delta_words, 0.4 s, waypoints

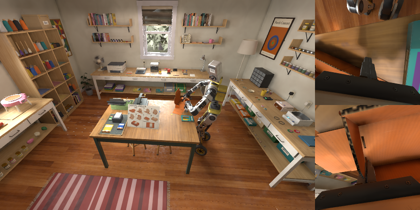R 435 1202 1905, -46 87 20, -39 0 -92, 2. L 447 1208 1594, 9 95 30, -40 31 -86, 0. Base. Camera 1234, 0 56 83, 100 0 0

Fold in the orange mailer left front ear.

R right 1 down 8 near 1 tipright 1 open 1 L left 57 up 21 away 23 tipaway 0 B500500500
